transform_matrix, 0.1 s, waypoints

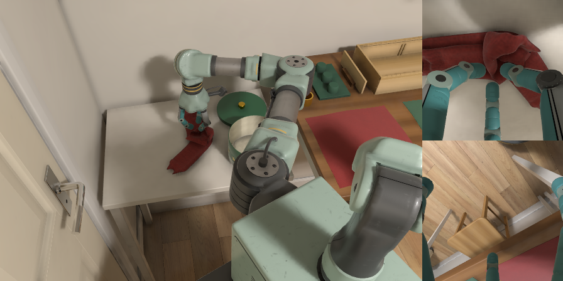R 378 59 154, 0 0 -100, 0 100 0, 142, tips 0 -82 147, 71 41 147, -71 41 147. L 126 655 55, 0 -1 -100, 26 -97 1, 21, tips 0 19 146, 16 -9 147, -15 -9 147. Base. Camera -197 -73 884, 30 58 -75, 87 -50 -4
right matrix: -1.000 0.000 -0.002 0.378 0.000 1.000 -0.001 0.059 0.002 -0.001 -1.000 0.154; gripper: 0.142; thumb: 0.000 -0.082 0.147; index: 0.071 0.041 0.147; middle: -0.071 0.041 0.147
left matrix: 0.966 0.259 0.001 0.126 0.259 -0.966 -0.005 0.655 0.000 0.005 -1.000 0.055; gripper: 0.021; thumb: 0.000 0.019 0.146; index: 0.016 -0.009 0.147; middle: -0.015 -0.009 0.147
base: 0.000 0.000 0.000

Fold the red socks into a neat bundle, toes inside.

right matrix: -1.000 0.000 -0.001 0.378 0.000 1.000 -0.001 0.059 0.001 -0.001 -1.000 0.154
left matrix: 0.973 0.233 -0.004 0.143 0.233 -0.973 -0.003 0.671 -0.004 0.002 -1.000 0.048; gripper: 0.024; thumb: 0.000 0.021 0.146; index: 0.018 -0.010 0.147; middle: -0.018 -0.011 0.147
